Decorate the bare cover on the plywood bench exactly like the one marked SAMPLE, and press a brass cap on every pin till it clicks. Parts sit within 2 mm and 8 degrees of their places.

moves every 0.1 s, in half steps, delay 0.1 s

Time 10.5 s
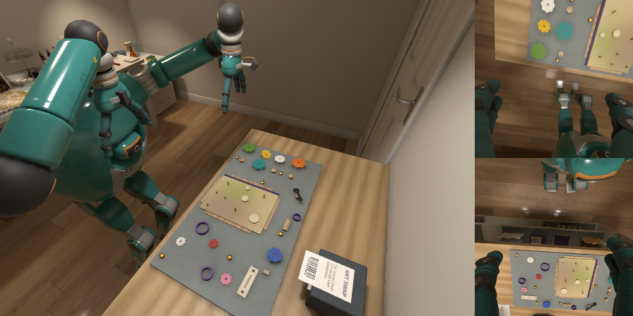C542 R426589375500600500536500593126t500425646i512574647m488574647e417560307 L495592428500600500464500407126t500575645i512426647m488426647e480567493

hold
B505502497
B517505489
B532510479
B544514472
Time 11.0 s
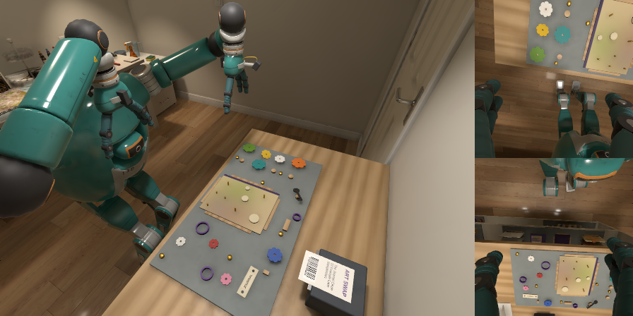C542 R428589374500600499538500592126t500425646i512574647m488574647e419560306 L499591425500600499462500408126t500575645i512426647m488426647e484567491

B549515469
B546514470
B537511476
B522507485
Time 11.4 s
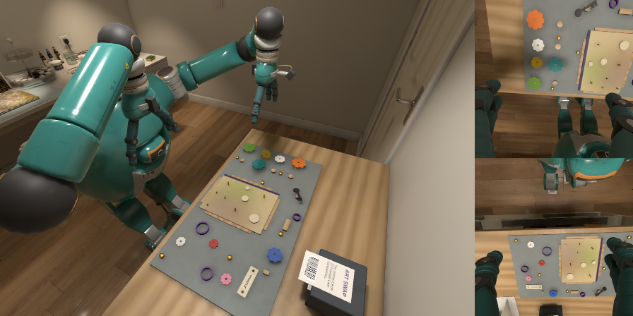C542 R447589366499600500547500588126t500425646i512574647m488574647e429560301 L522592411499600500454499411126t500575645i512426647m488426647e510567479

hold
hold
hold
hold
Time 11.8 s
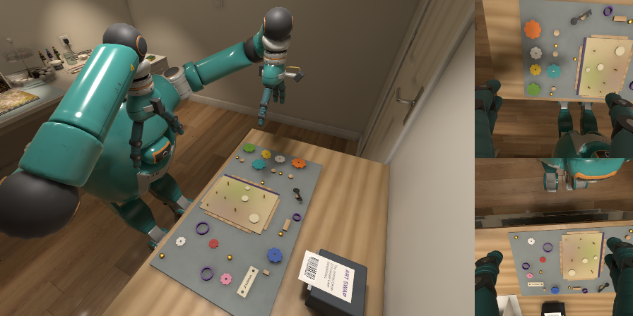C542 R448589365500600500548500588126t500425646i512574647m488574647e432560299 L524592408500600500452500412126t500575645i512426647m488426647e518567475

hold
hold
hold
hold
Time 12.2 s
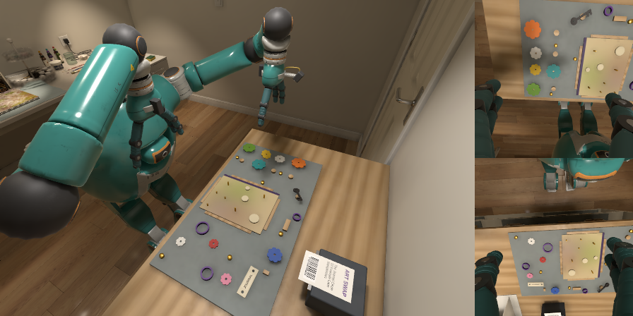C542 R449589365500600500548500588126t500425646i512574647m488574647e432560299 L524592408499600500452500412126t500575645i512426647m488426647e517567475

hold
R512498488498508498500t500502500i500498500m500498500e484488495
R523494473498520494500t500511500i500489500m500489500e463476487
R540490454496534490500t500512500i500488500m500488500e443466480
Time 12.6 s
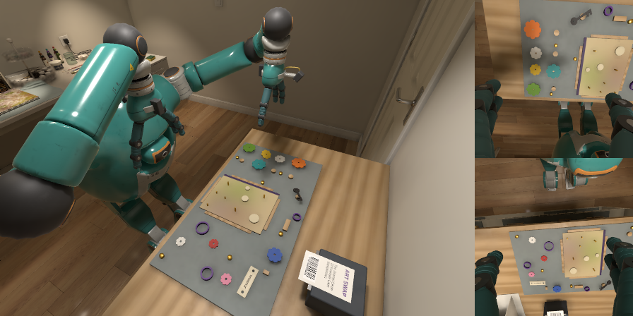C542 R450589363501600499552501585126t500426646i512572647m488572647e430559298 L524592408499600500452499412126t500575645i512426647m488426647e517567475

R554488438493546486500t500511500i500489500m500489500e431458483
R561486430495552484500t500508499i500490499m500490499e435462486
R563484428497552482500t500506500i500489500m500489500e456480490
R565486427497552480500t500505500i500489500m500489500e474496491
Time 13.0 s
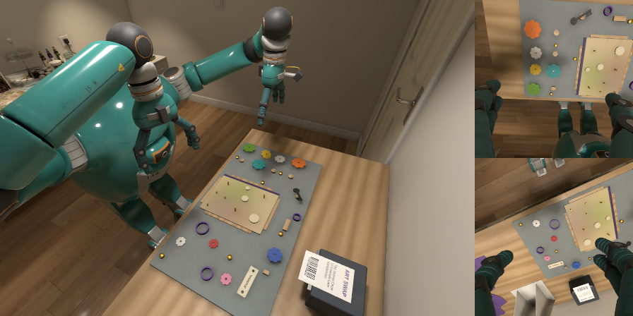C542 R462586349509599494578497563100t500440646i512557647m488557647e417552295 L524592408500600500452499412126t500575645i512426647m488426647e517567475

R563488428497552480500t500506500i500488500m500488500e486504493
R563486428499552478500t500507500i500489500m500489500e488504492
R561488430501550478500t500508500i500489500m500489500
R563490430501550478500t500508500i500490500m500490500
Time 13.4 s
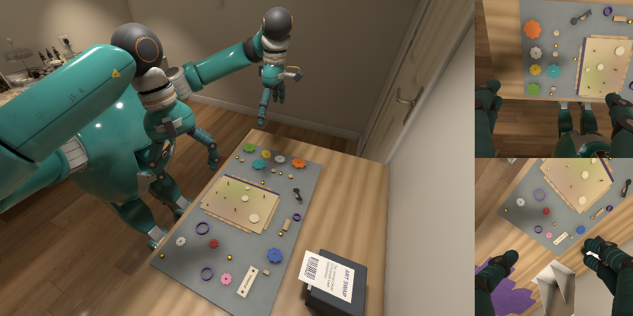C542 R476583333520597487595484529080t500447646i512544647m488544647e413552293 L524592408500600500452499412126t500575645i512426647m488426647e517567475

R563490428503550478500t500509500i500495500m500495500
R563490430505550476500t500509500i500496500m500496500
R563490428505550474500t500509500
R563490428507548474500t500499500i500497500m500497500e504504500
